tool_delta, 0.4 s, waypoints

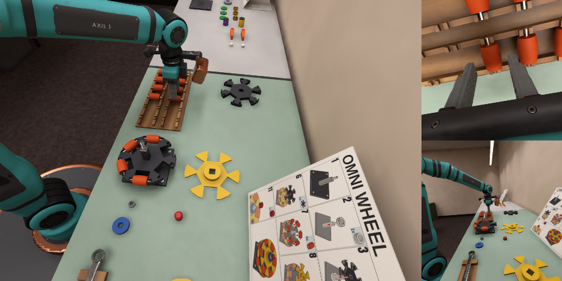R -104 520 616, 0 100 0, 9 0 100, 41. Camera 581, 4 80 60, 100 -5 0

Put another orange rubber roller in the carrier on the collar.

R500500531
